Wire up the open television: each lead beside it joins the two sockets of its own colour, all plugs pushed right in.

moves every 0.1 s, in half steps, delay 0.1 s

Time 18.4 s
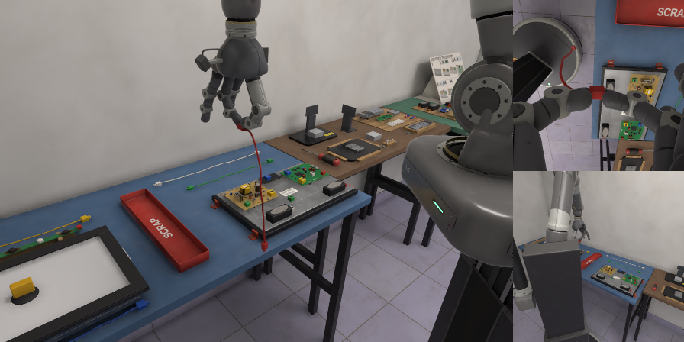C527 R492564430500600501436500577010t500481659i530596676m500514660r470595676e573442409

R503528499
R503560499
R502586501
R501600503
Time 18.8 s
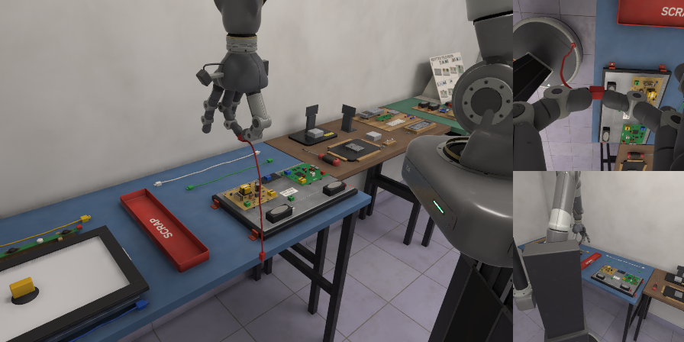C527 R492573430501600500436500577010t500481659i530596676m500514660r470595676e570444412

R498606506499498502500
R492606510
R482604519503500499500e433554548
R474598529505500498500
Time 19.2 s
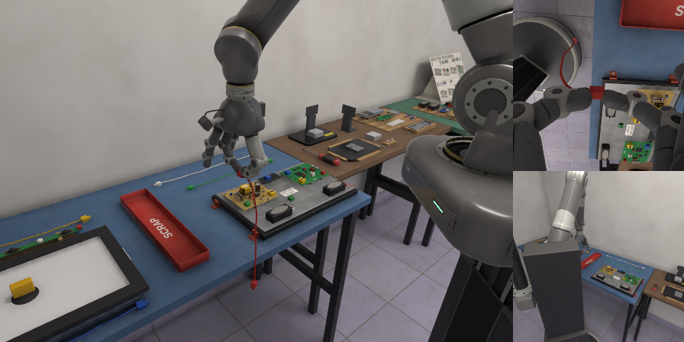C527 R491596431501600500435501576010t500481659i530596676m500514660r470595676e558452423

R464592538508500496500
R460588545510500495500
R456584550511500493500
R452580555513500494500
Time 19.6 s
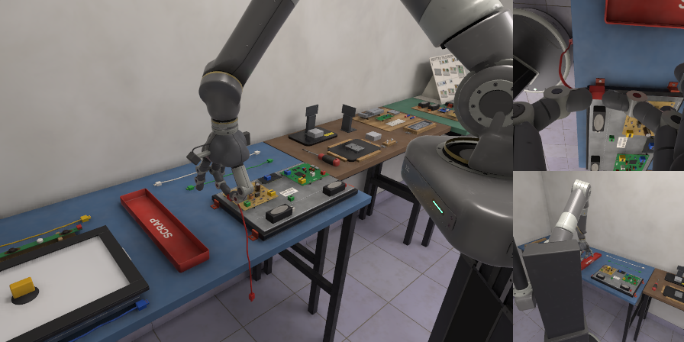C527 R484617440506600505436500576010t500481659i530596676m500514660r470595676e541467430

R450578554513500494500
R451578552513500494500e437586509
R450580554513500494500
R451580556511500493500
